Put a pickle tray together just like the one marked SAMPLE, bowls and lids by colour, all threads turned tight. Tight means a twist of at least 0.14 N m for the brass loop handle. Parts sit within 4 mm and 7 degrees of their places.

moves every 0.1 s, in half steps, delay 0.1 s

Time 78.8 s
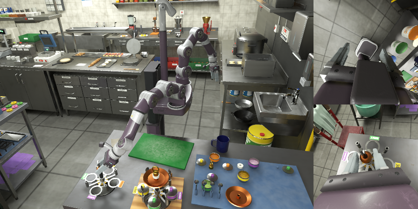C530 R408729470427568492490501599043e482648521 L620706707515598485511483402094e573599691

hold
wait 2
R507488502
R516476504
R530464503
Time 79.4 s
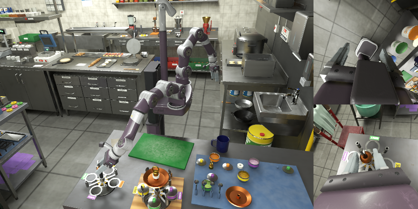C530 R409728470427568492490501599043e482646521 L620706707515598485511483402094e573599691

R543458506500498500500
R562456506501492498500
R581456505503490495500
R596460507502488493500
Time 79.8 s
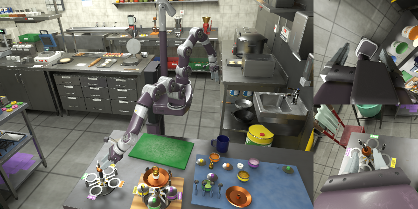C530 R420720471428569489486500599043e490633524 L620706707515598485511483402094e573599691

R604466506502488493500
R608472505502488493500
R612476506502486493500
R612482506502484493500
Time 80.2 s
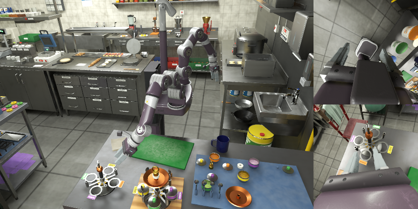C530 R442713471432572483476501597043e502621528 L620706707515598485511484402094e572599691

R612486506504484493500
R614488506504484493500
R614490506504482493500
R614496506503480491500
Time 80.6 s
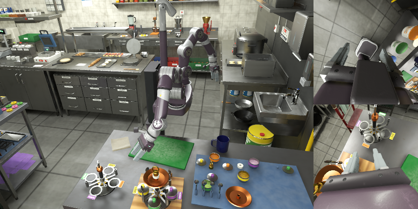C530 R466709472438575476464500593043e514614532 L620706707515598485511484402094e572599691

R614498504503478491500
R614498504504476493500
R614500506506476492500
R616502505506476492500
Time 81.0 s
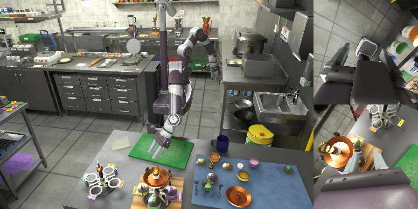C530 R491709473447578468449500586043e524610536 L620706707515598485511483402094e572599691

R616504505506474492500
R616506505506474492500
R616506503506472492500
R616508503506472492500
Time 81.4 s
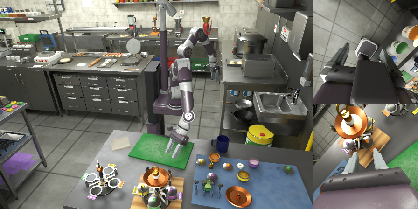C530 R516710473457582462434500575043e534608538 L621706707515598485511483402094e573599691

R614510506508472491500
R614512506508472491500
R614512506507474494500
R616512505507474494500
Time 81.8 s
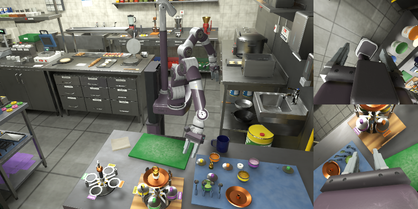C530 R540712474469586459420500560043e543609538 L621706707515598485511483402094e573599691

R614512506507474494500
R614516506507474494500
R614518506508474493500
R614518506507476496500
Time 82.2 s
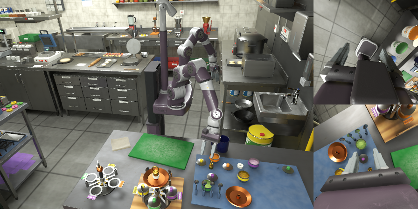C530 R565715475479589458410499544043e554612537 L621706707515598485511483402094e573599691

R612518506507478496500
R612520506507478496500
R612522506507478496500
R611522507505480496500
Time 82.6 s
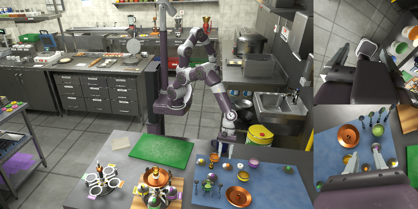C530 R589720476487591461404499529043e565620536 L621706707515598485511483402094e573599691

R611524507505482496500
R611528507505482496500
R609528507505482496500
R598526506505484496500
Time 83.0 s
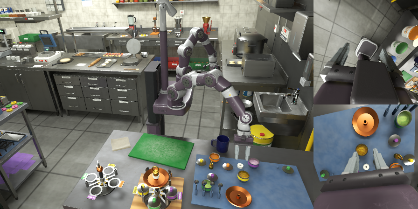C530 R613726477493593464401499517043e577632535 L621706707515598485511483402094e572599691

R583524506503488497500
R562520504501492498500
R543514504501494498500
R523508501
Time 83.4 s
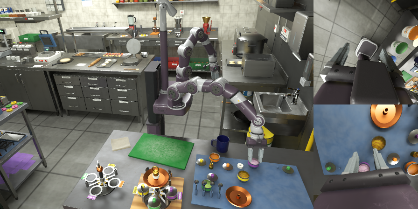C530 R629731478496594466400499509043e584643535 L621706707515598485511483402094e572599691

hold
hold
hold
hold
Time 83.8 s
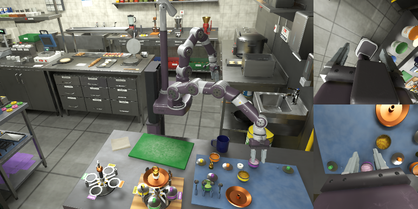C530 R631731478497594466400500508043e584644535 L621706707515598485511483402094e572599691

hold
R496498501
hold
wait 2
B503501500
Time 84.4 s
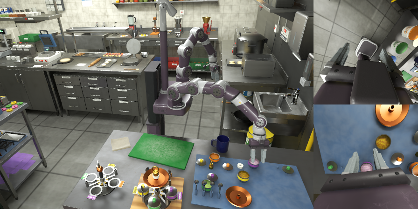C530 R631731478497594466400500508043e584644535 L621706707515598485511483402094e572599691

R498498501 B512505500
B524511500
B537517499
B546521499
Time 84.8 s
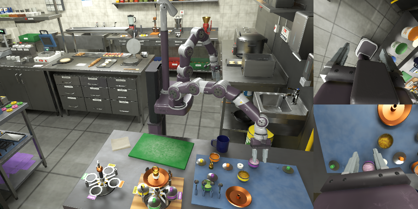C530 R637731479498594466400501508043e594644537 L627706708516598485510483402094e583599693

B553524499
B556525499
B556525499
B551523500
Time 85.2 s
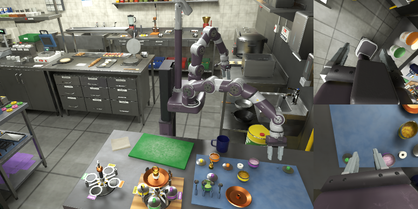C530 R663732484497594466400500508043e619644541 L654707713515598485510483402094e608599698

B544520500
B534516500
B522510500
B510504500
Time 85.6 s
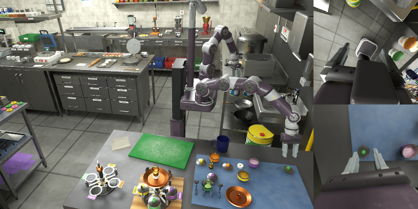C530 R682732487497594466400500508043e635643545 L673707717515598485510483402094e624599701

hold
hold
hold
hold
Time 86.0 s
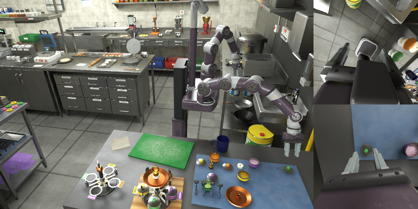C530 R681731487497594466400500508043e636643545 L672706717515598485510483402094e625599701

hold
hold
hold
hold
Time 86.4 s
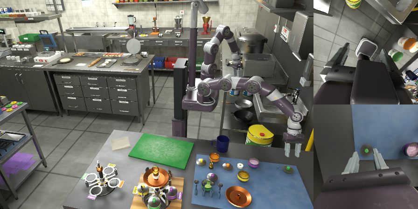C530 R683732487497594466400500508043e636644545 L674707717515598485510483402094e625599701

R499508502500500500515
R502520506
R502534508
R501544510500498500500
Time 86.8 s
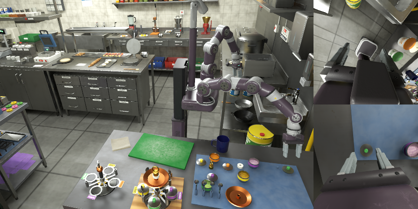C530 R683734488497594466400500508058e637647544 L673706717515598485510483402094e625599701

R499542511
R498532509499498498500
R499516504
R499504502
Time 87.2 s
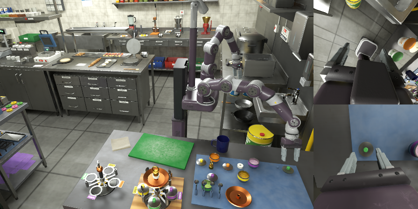C530 R683743490497594466400500507058e638651544 L673706717515598485510483402094e625599701

hold
hold
R498510492500500500471
R498524486
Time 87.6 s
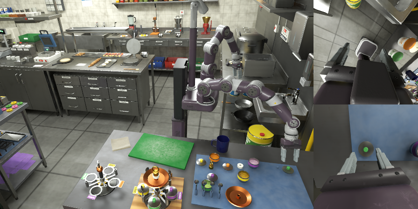C530 R683744489498594466400500507056e638652544 L673706717515598485510483402094e625599701

R498538486
R498540488
R498532492
R499522496
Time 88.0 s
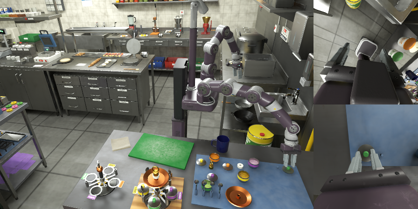C530 R683752486497594466400500507029e638660542 L673706717515598485510483402094e625599701

R498512501
R498506501
R498504501
R498502501500502500500
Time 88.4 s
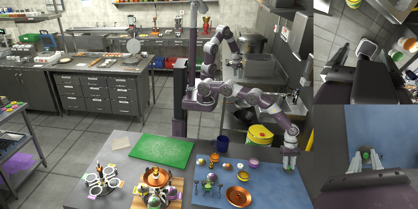C530 R683755486498594466400500507029e638663542 L673706717515598485510483402094e625599701

R498500501
hold
hold
R499496502500500500471
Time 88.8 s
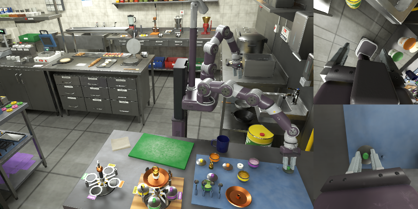C530 R683755486497594466400500508029e638663542 L673706717515598485510483402094e625599701

hold
R498498501
hold
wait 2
R498486501
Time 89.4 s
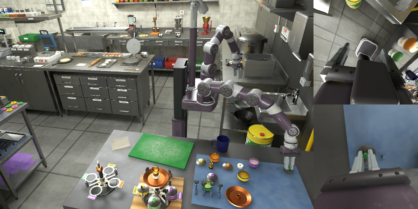C530 R683755486497594466400500508016e638663542 L673706717515598485510483402094e625599701

R496472501
R492460500
R481454499
R454454493500502500500
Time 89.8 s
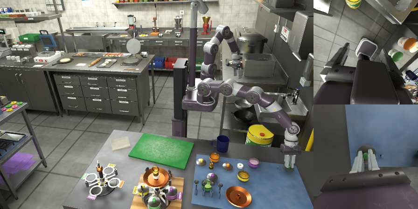C530 R682749486497594466400500508016e637655542 L673707717515598485510483402094e625599701

R425458485500506500500
R407464482500506500500
R398466480501508502500
R394470480501508502500
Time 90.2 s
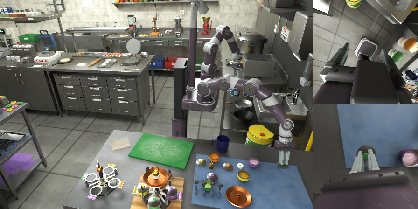C530 R666741483497594465401501511016e628640539 L673706717515598485510483402094e625599701

R393474478501508502500
R394476480501506502500
R394478480501506502500
R393482478501508502500
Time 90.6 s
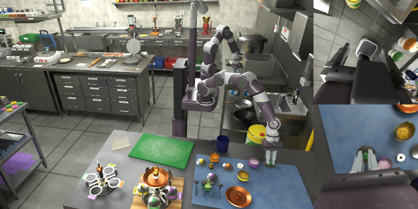C530 R644735478495594466401501516016e616630536 L673706717515598485510483402094e625599701

R391484478501508502500
R393486478500508500500
R391488478500508500500
R391492478501510502500
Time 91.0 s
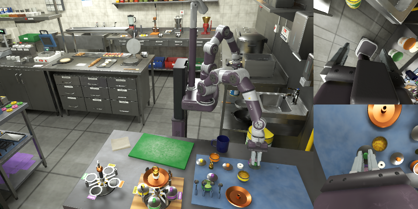C530 R621732473493594466402501521016e603625533 L673706717515598485510483402094e625599701

R393494478501510502500
R393498478499510502500
R391500478498510501500
R392504480500510500500
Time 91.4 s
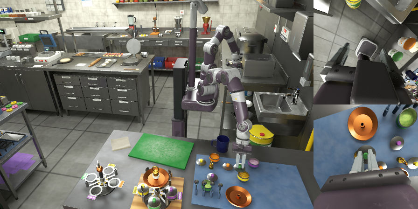C530 R598732469491594467404500528016e590624530 L673706717515598485510483402094e625599701

R394508480500512500500
R395514477499514502500
R397520476499514502500
R409524481499510502500
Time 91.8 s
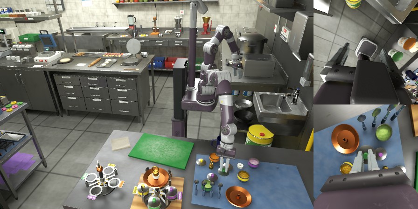C530 R576735464488594468407500536016e578627526 L673706717515598485510483402094e625599701

R422522484498508501500
R442520488
R460514491500502500500
R480506496501502502500
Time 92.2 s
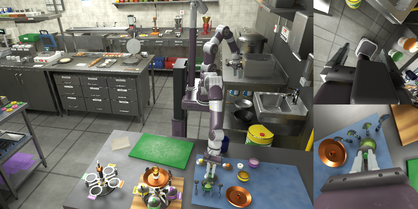C530 R561740461487594469409501541016e571632523 L673706717515598485510483402094e625599701

R494502500
hold
hold
hold
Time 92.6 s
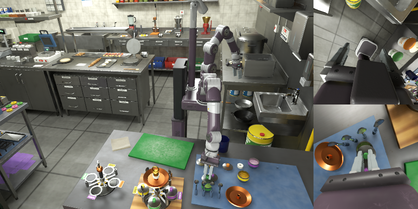C530 R559741461486594469409500541016e570633523 L673706717515598485510483402094e625599701

hold
R501496504
R503496503 L501500502
hold
R501498502
hold
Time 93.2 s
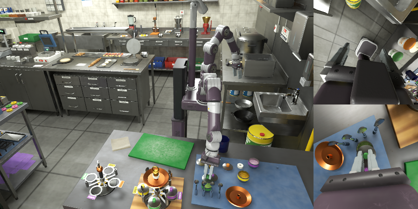C530 R559741461486594469409500541016e571632523 L673706717515598485510483402094e625599701

hold
R498500494
R496502487
R495504485
R496506487
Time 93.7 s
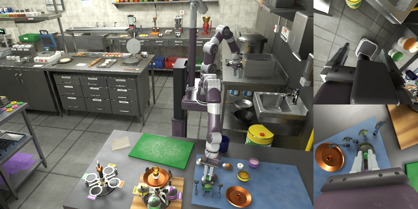C530 R559742458486594469409500541016e570634522 L673706717515598485510483402094e625599701

R496508493
R497506497
R500506500
R501510502
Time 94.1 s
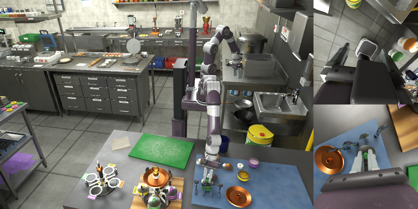C530 R558744457486594469409500541016e570637520 L673706717515598485510483402094e625599701

R501510502
R499508502
R499506502
R501504502498500501540
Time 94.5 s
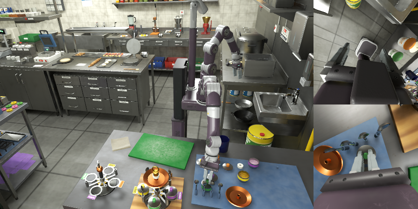C530 R558746457486594469409500541016e570638520 L673706717515598485510483402094e625599701

R501500502498500501540
R501498502500500500540
R501498502500500500517
R501498502
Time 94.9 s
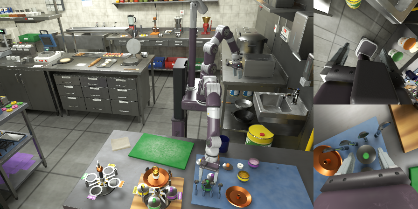C530 R558747457485594469409500541073e570639520 L673706717515598485510483402094e625599701

hold
hold
hold
R501510504
R502520506
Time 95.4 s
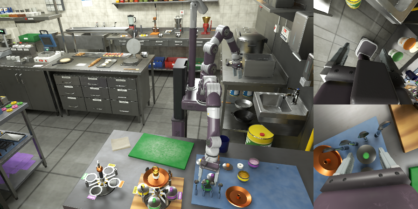C530 R558747457485594469409500541073e570639520 L673706717515598485510483402094e625599701

R502522506499500498500
R501520504
R499514502
R499508502
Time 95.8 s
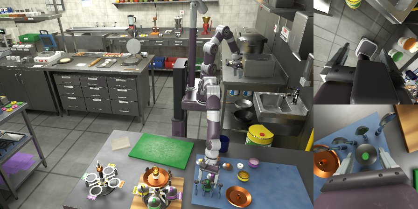C530 R559752458486594469409500541073e570643519 L673706717515598485510483402094e625599701

hold
hold
hold
R501498502500500500460
R501498502500500500460
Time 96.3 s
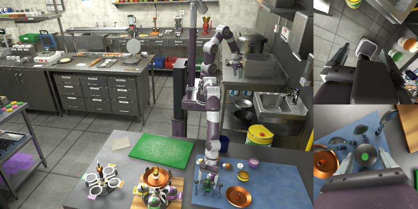C530 R559753458486594469409500541062e570643518 L673706717515598485510483402094e625599701

R501498502500500500460
R501498502500500500490
R501498502500500500490
R501498502500500500490
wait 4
R501486502
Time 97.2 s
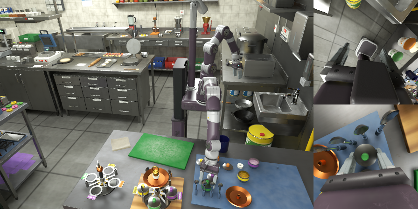C530 R559753458486594469409500541061e570643518 L673706717515598485510483402094e625599701

R499474502
R499458504
R498448509
R498434513
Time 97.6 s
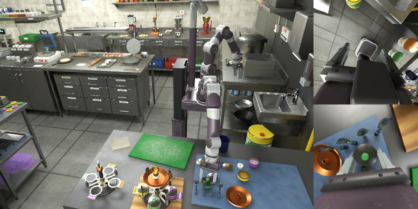C530 R559745458486594469409500541061e570637521 L673706717515598485510483402094e625599701

R497424518
R496410522
R495402526
R495398531
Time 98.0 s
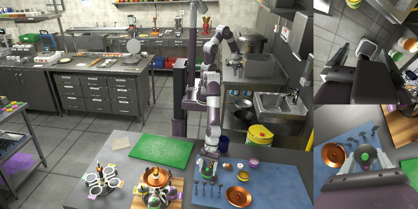C530 R558727462486594468409500541061e570622528 L673706717515598485510484402094e625599701

R495398531
R496404528
R495414526
R496432520
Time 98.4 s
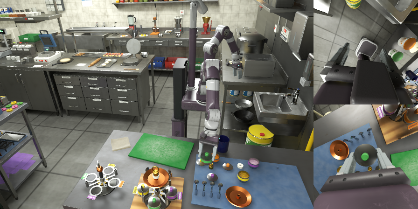C530 R557707468486594468409500541061e570608540 L673706717515598485510483402094e625599701

R498452513
R500474506
R499490502
hold
